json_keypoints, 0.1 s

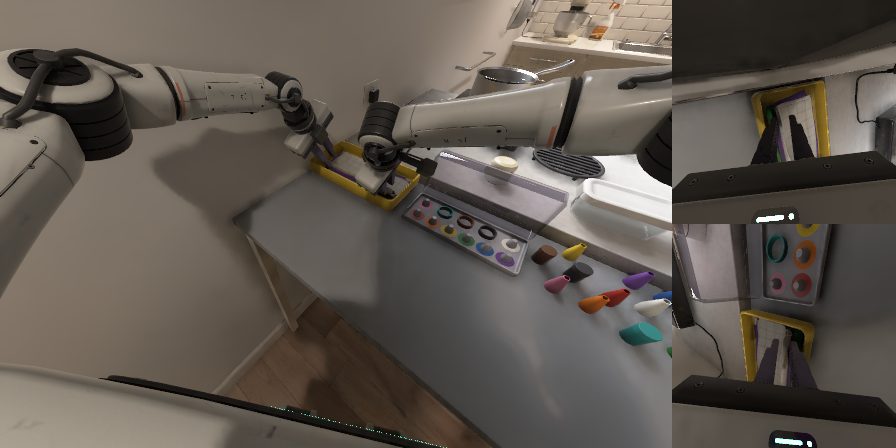R 635 -34 54, 55 -15 -82, -68 50 -54, 20. L 734 137 55, 49 -25 -84, 71 -44 55, 20. Base. Head 10 48. Camera 148 14 425, 66 12 -74, 17 -98 0
{"right": {"points": [568.7, -16.3, 152.8, 648.2, -44.1, 65.0, 620.9, -24.0, 43.2]}, "left": {"points": [675.4, 166.7, 155.5, 748.5, 127.9, 66.4, 719.9, 145.6, 44.3]}, "base": [0.0, 0.0, 0.000], "head": [0.175, 0.838]}

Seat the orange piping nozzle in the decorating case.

{"right": {"points": [563.4, -12.7, 161.1, 642.5, -40.7, 73.0, 615.1, -20.5, 51.2]}, "left": {"points": [670.6, 170.3, 164.0, 743.3, 132.1, 74.2, 714.4, 149.5, 52.4]}}
